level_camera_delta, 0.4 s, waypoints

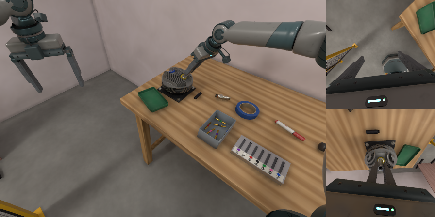R 137 457 710, -37 87 34, -79 -10 -61, 19. L -365 352 453, 0 100 0, 97 0 24, 128. Camera 622, 0 72 69, 100 0 0

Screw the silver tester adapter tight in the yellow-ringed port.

R500500499462593536481 L500500500500500500500
